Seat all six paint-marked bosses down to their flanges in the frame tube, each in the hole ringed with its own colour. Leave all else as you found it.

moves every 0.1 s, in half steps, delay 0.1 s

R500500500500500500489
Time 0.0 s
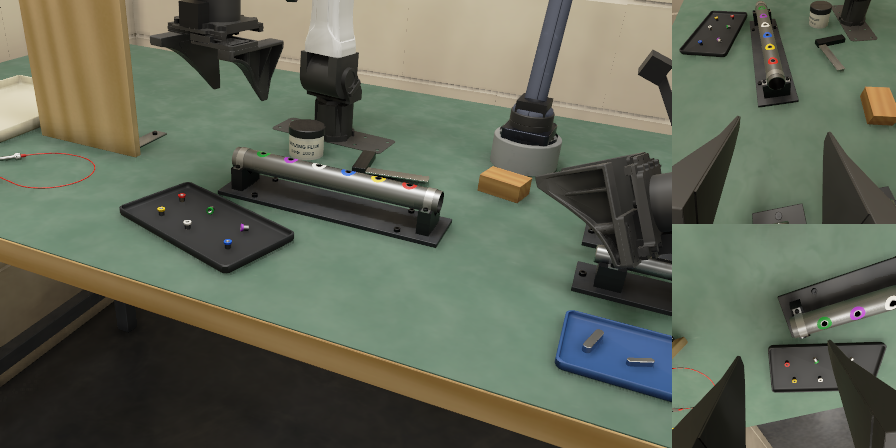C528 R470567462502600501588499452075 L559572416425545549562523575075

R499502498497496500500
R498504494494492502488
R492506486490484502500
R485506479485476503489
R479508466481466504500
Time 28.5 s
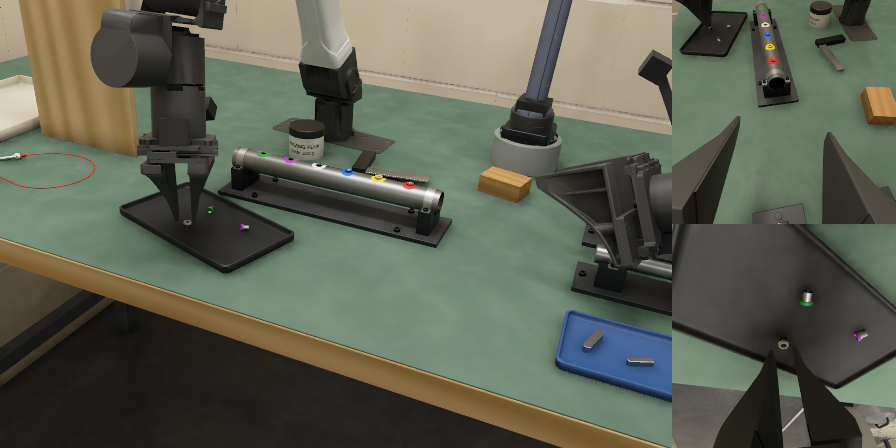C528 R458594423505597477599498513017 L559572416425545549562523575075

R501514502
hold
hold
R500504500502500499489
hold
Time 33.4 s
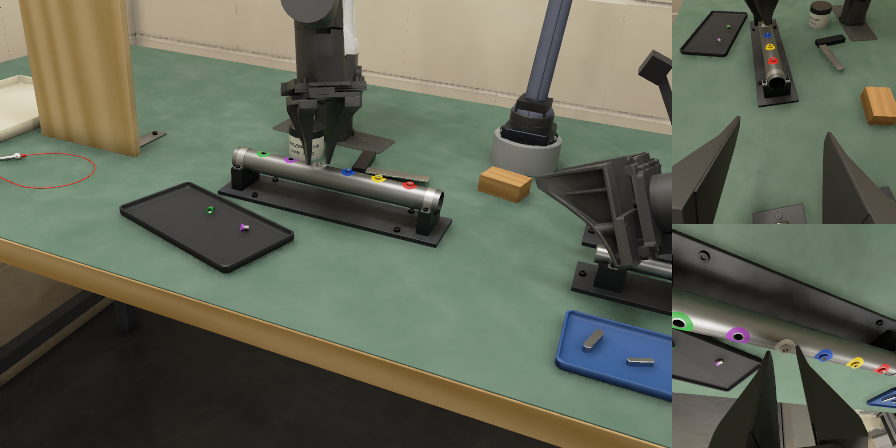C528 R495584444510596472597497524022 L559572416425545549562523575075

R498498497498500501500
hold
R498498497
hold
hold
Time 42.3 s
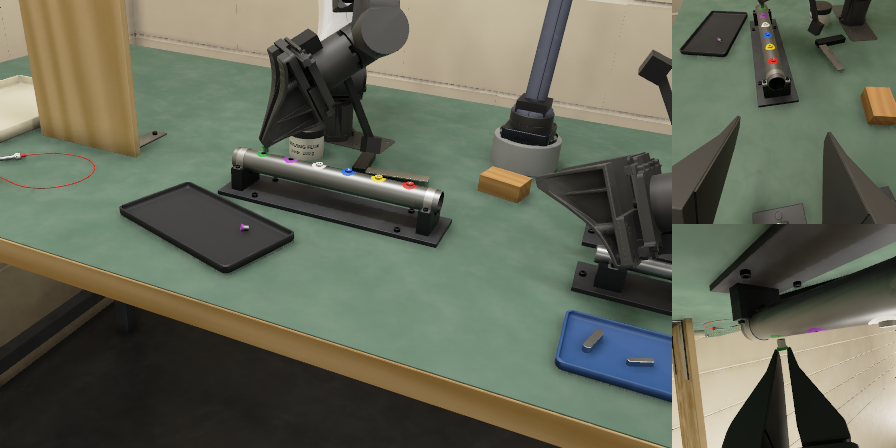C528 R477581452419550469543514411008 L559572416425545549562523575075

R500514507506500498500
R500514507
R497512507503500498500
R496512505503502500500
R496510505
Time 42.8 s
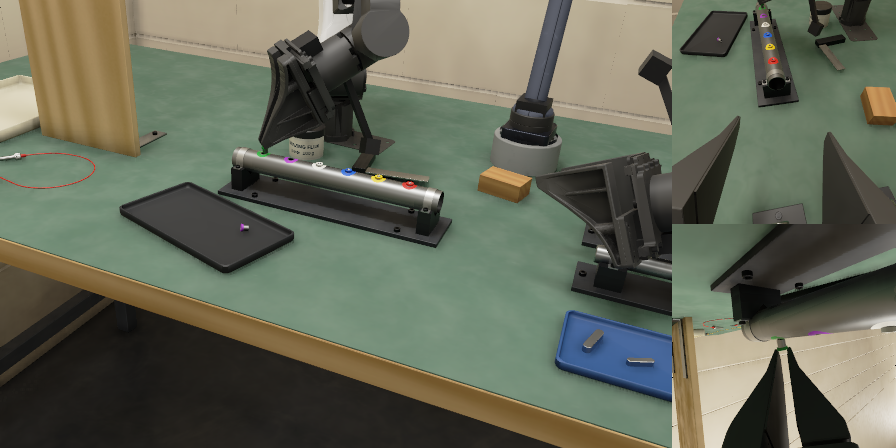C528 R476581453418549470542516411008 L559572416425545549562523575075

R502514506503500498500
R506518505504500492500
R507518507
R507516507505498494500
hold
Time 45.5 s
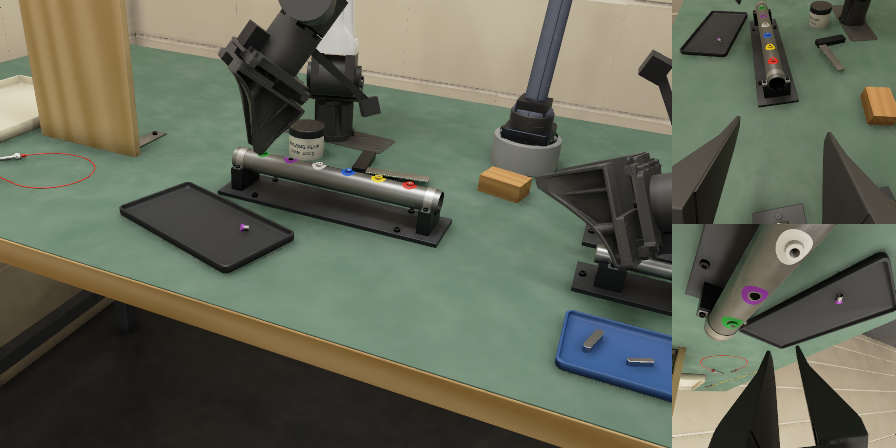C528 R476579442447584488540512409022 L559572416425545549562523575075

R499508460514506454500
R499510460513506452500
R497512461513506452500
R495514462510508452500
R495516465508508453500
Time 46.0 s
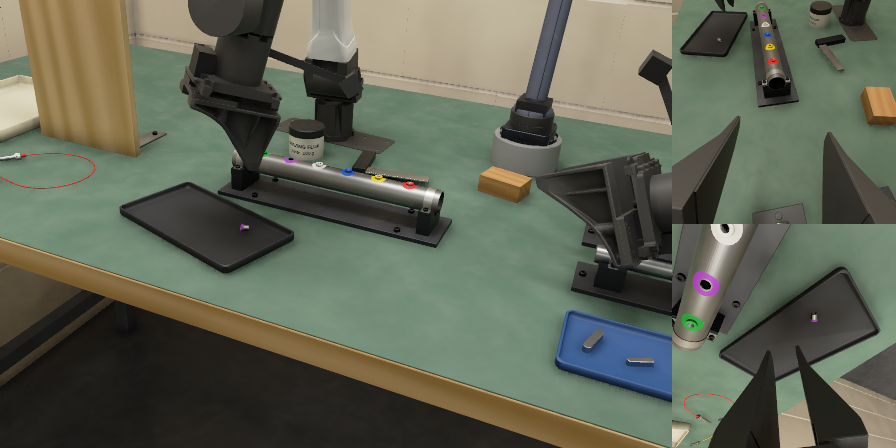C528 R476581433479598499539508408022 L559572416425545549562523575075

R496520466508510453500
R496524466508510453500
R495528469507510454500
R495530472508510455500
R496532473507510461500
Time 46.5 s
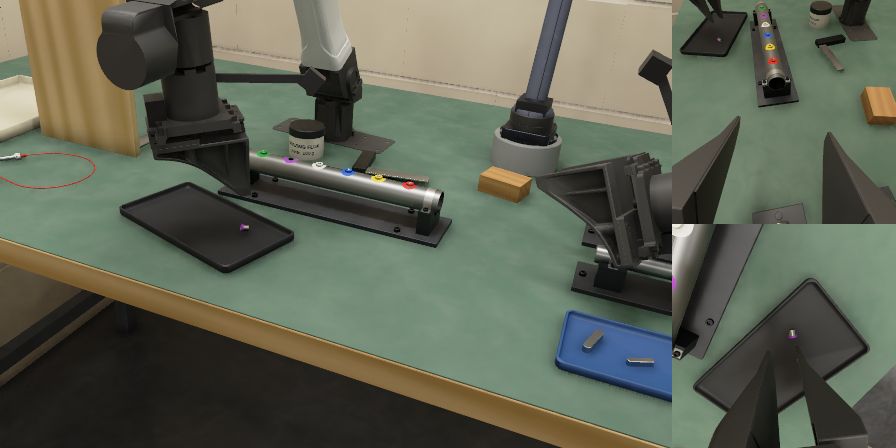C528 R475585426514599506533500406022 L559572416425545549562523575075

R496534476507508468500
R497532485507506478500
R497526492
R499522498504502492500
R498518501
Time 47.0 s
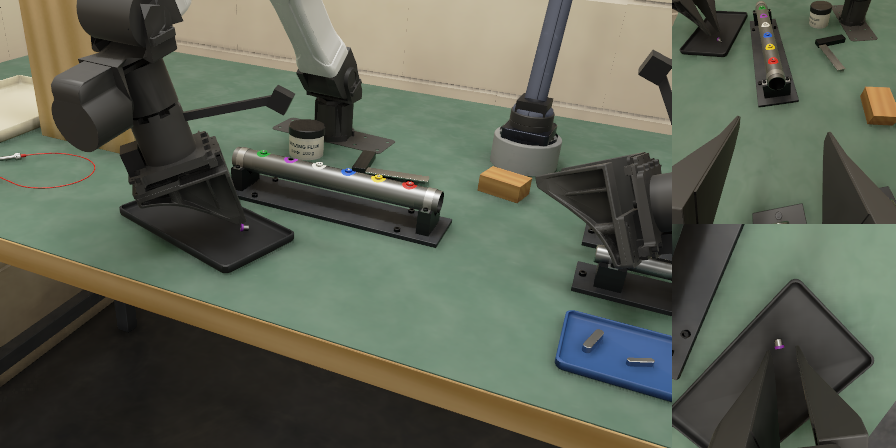C528 R475591423533594509529500404022 L559572416425545549562523575075

R498514501503500498500
hold
hold
hold
R500508503503498500495
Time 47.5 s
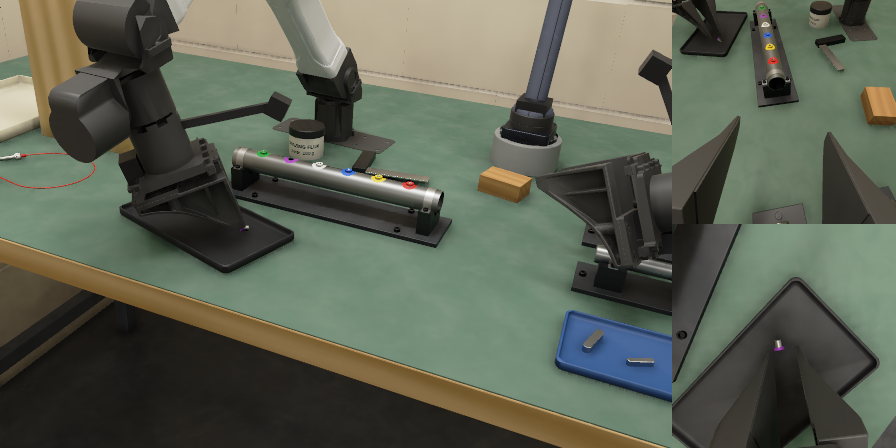C528 R475593423534594510528500404022 L559572416425545549562523575075

R498510504503496500500
R496512505503496500500
R498510504503496500500
R498512504
R498514504503498498500
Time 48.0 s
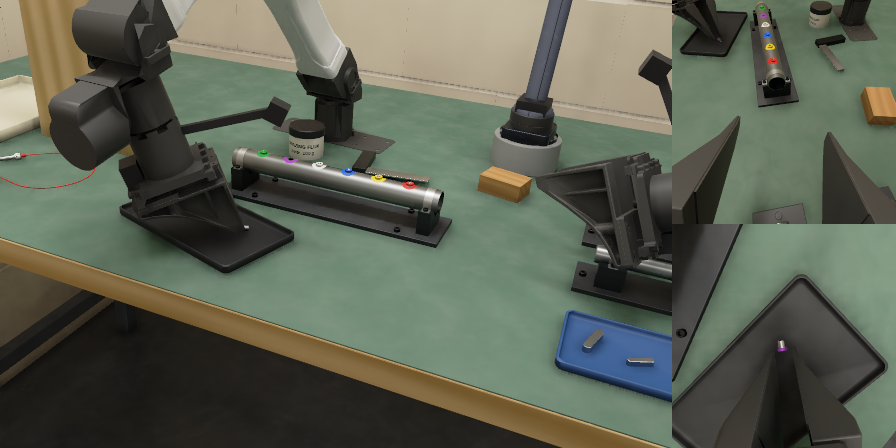C528 R474594424533593513531502405017 L559572416425545549562523575075

R500510503
R503504500502500499500
hold
R498502501500500500489
hold
hold
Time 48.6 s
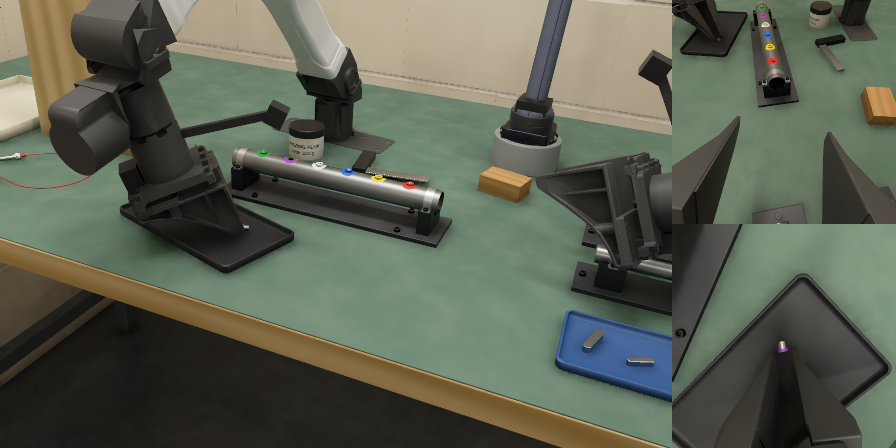C528 R474595424534593513531502405008 L559572416425545549562523575075

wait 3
R498488497497500502500
R495476493492500506500
R497470495491498509500
R500470500492496513500
R503468508490494521500
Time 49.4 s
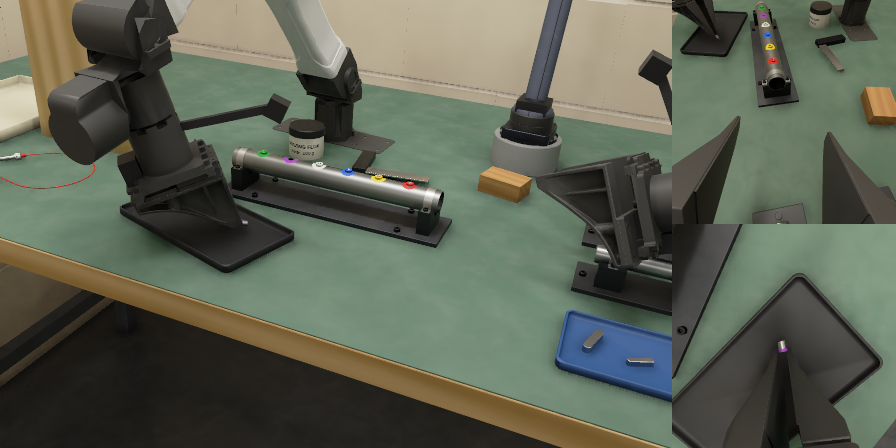C528 R474593423532594511531501405008 L559572416425545549562523575075

R506462513488490528500
R510458518486488536500
R509458520487486541500
R510464525486486544500
R512468528486486544500
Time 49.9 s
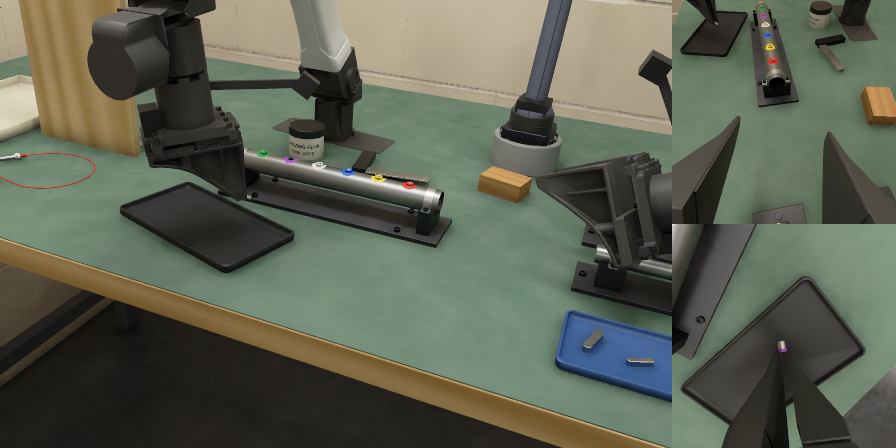C528 R475585426510599504538499408008 L559572416425545549562523575075

R515474531486486544500
R516478533486486544500
R518480536484486543500
R519482538482488544500
R519484538479488544500
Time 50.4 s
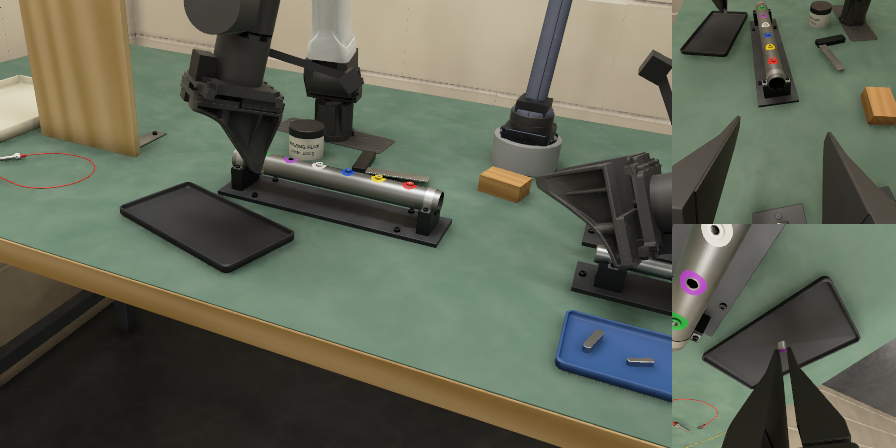C528 R478580432478597492548504412008 L559572416425545549562523575075

R518488536479488544500
R515490536477488540500
R514494537476488539500
R515496539473490538500
R515500539473490538500
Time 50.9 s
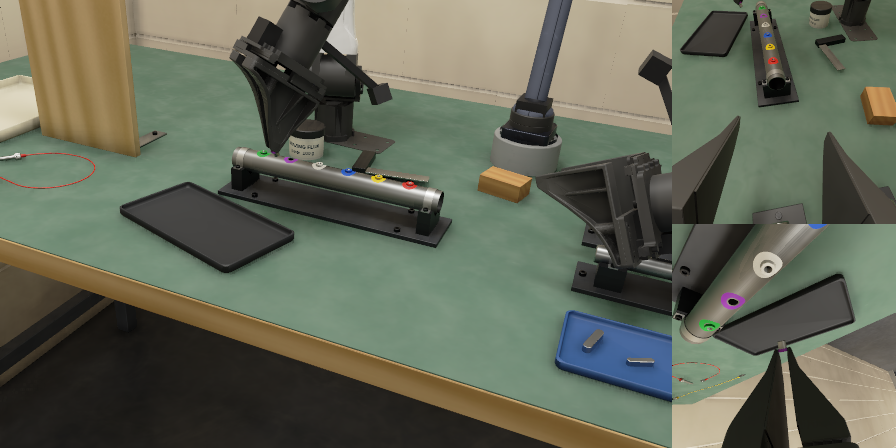C528 R482577439451583473555505416008 L559572416425545549562523575075

R515504536471490535500
R514506534473492531500
R511508529478492525500
R507510524484494519500
R504510517491498511500
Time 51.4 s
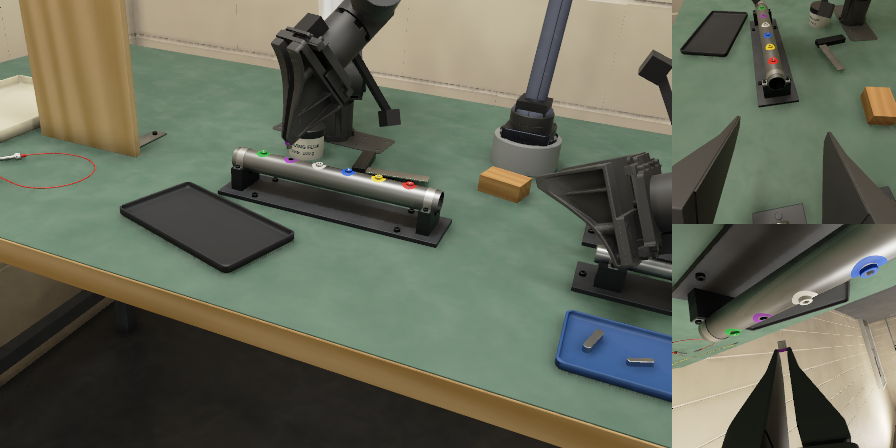C528 R485578446436562454560503420008 L559572416425545549562523575075

R504512512499500508500
R502512506503500505500
R502514503507500503500
R501512502506500501500
R500508503
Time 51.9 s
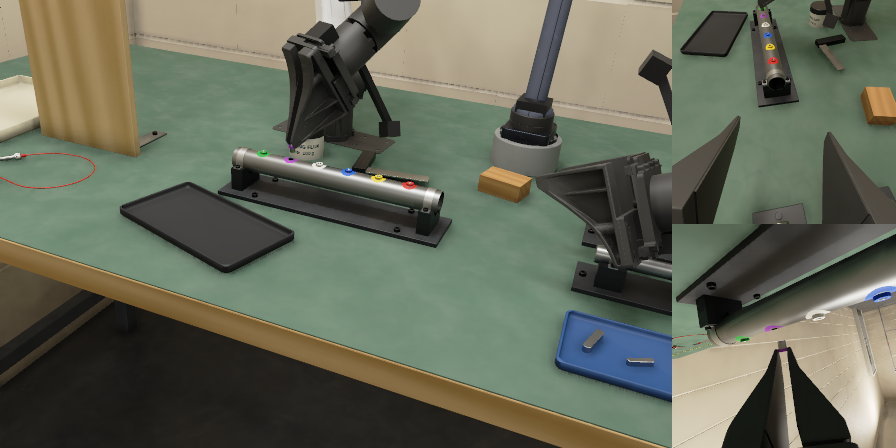C528 R486580448433557452561505421008 L559572416425545549562523575075

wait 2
R498504504503500500500
R496506505506500501500
R497508507
R497510507506500501500
R499510506506500501500
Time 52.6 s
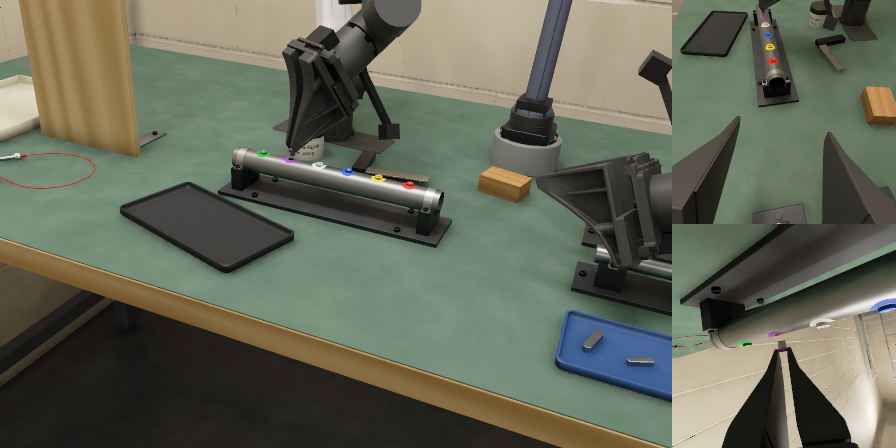C528 R485581448433558453561508421008 L559572416425545549562523575075

R499510506508500501500
R498514511510500500500
R499518513509500499500
R498516511507502500500
R497514509506502501500
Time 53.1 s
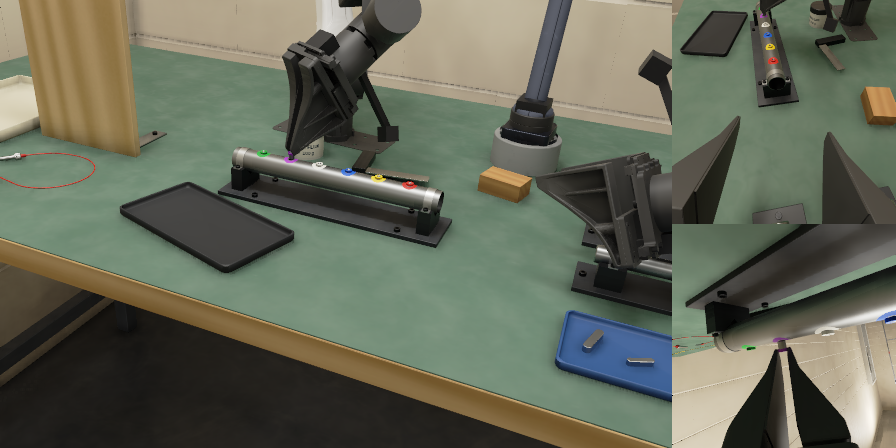C528 R485582449433559455561510422008 L559572416425545549562523575075

R496512508504502502500
R496510508
R499514513506502498500
R503518515509500496500
R504520517
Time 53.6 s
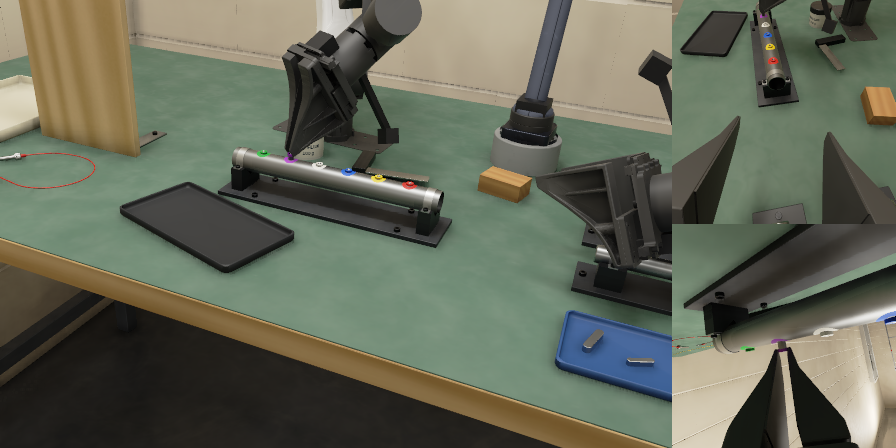C528 R485582448432558455560509421008 L559572416425545549562523575075

hold
hold
R503506508504498499514
R503498500500500500500
R503496500
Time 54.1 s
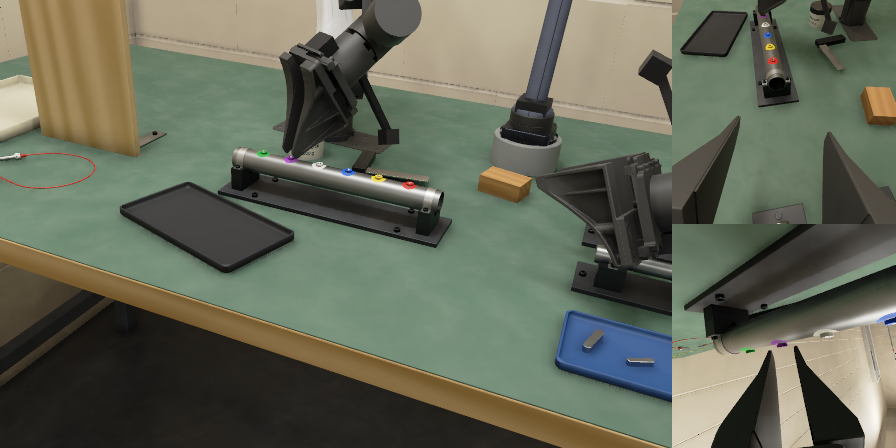C528 R485583448432558455560509421019 L559572416425545549562523575075

R500496500
hold
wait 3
R502484496492500499500
R504470495486500498500
R504460495482500495500
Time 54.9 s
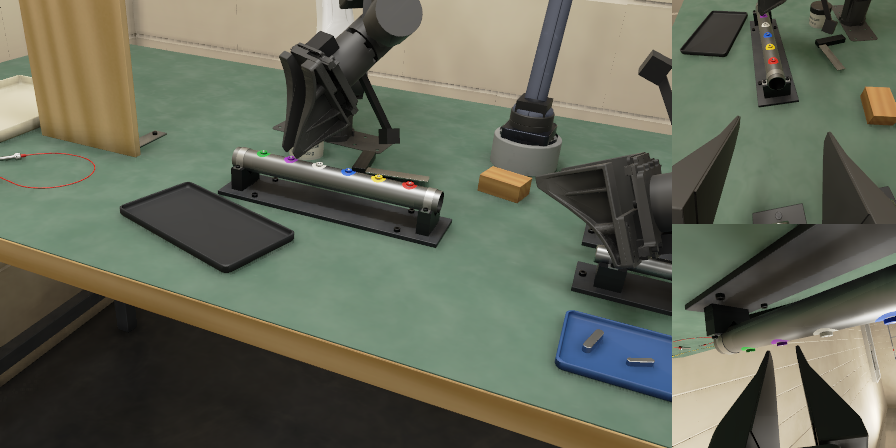C528 R485582448432558455560508420022 L559572416425545549562523575075

R505458497483500493521
R509448499485498486500
R514434500488496479527
R523432501498494472500
R531440503510494469511
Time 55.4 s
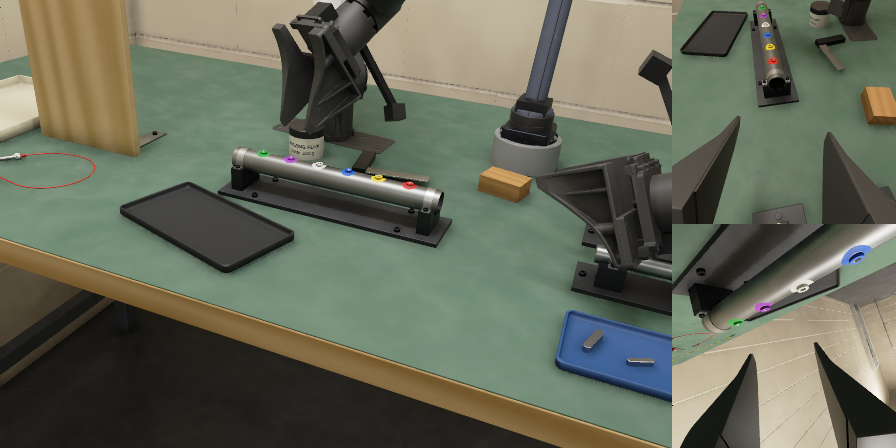C528 R487573448437558448561494421053 L559572416425545549562523575075

R536458506524494468500
R537474508533494470511
R536486506539496473500
R533496506541498474500
R528500502539502475500
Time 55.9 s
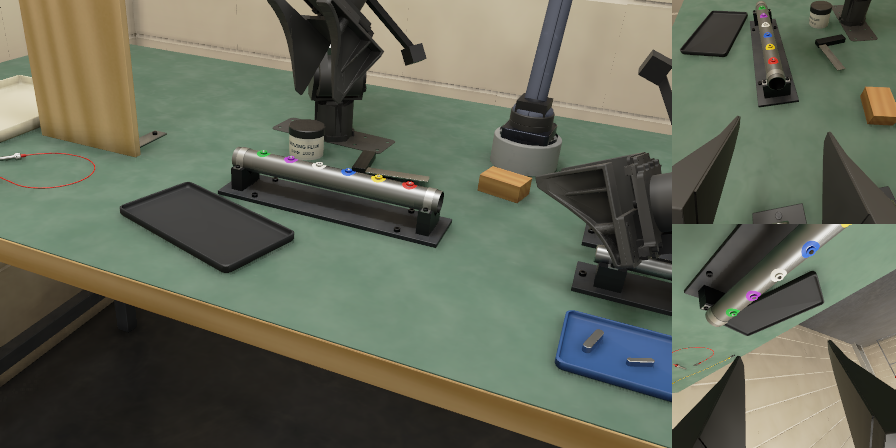C528 R494564449454578458562495422075 L559572416425545549562523575075

R524504503534504479500
R517504500526502484500
R512502499518502490500
R506500498
R503500498
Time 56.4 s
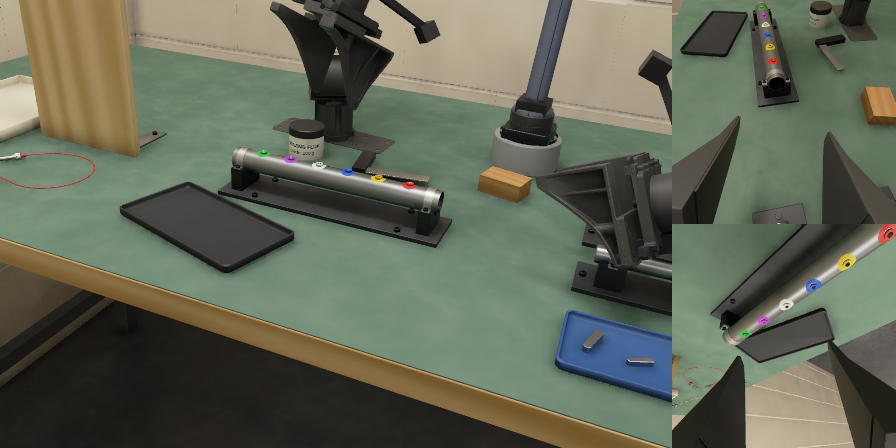C528 R499565450465591479561505421075 L559572416425545549562523575075

R502500499500500497500
hold
hold
hold
hold
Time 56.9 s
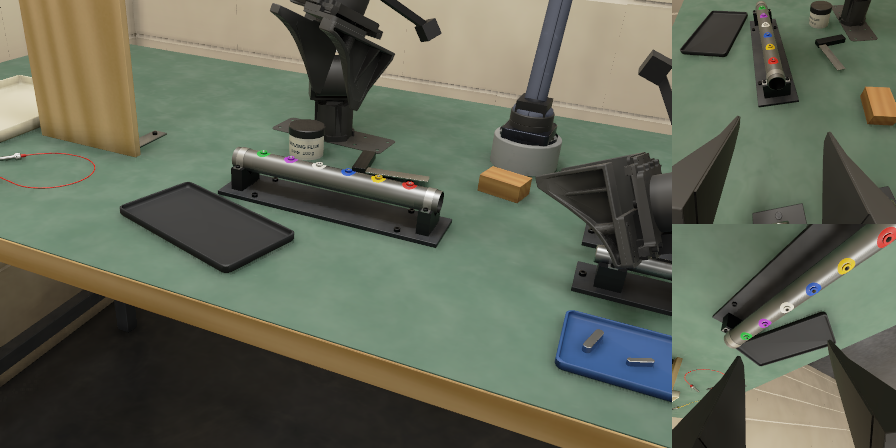C528 R499565450466592480561506421075 L559572416425545549562523575075

hold
hold
hold
hold
hold
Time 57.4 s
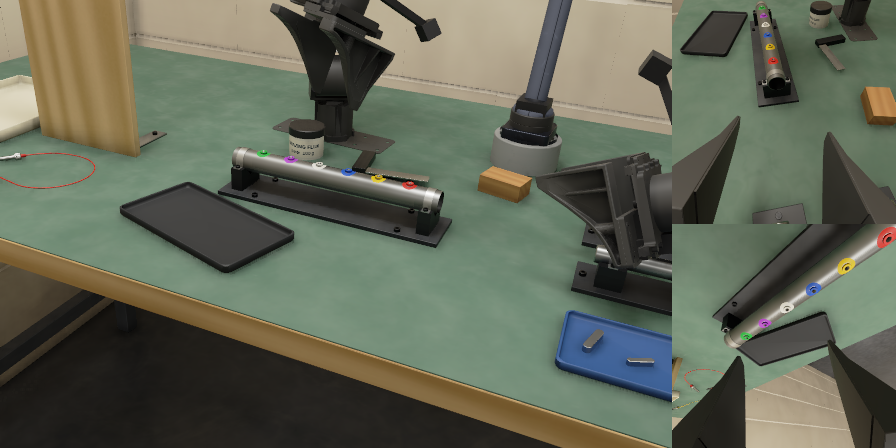C528 R499565450466592480561506421075 L559572416425545549562523575075

done
